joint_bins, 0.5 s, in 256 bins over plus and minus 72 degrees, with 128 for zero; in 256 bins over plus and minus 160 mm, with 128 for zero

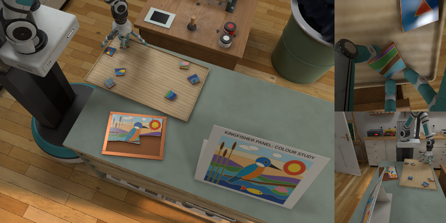R joints -47 27 126 0 27 -69, 345 302 29, 0 0 -100, -43 90 0, 50, tips 0 -37 147, 112 -36 129, 18 25 147, -18 25 147, -112 -36 129. Torso joints 683. Base. Camera 842 -515 1113, -11 42 -90, 94 34 4

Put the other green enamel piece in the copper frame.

128 128 128 128 128 128 32 128 144 125 128 128 128 123 121 127 133 122 128 128 128 128 128 128 128 128
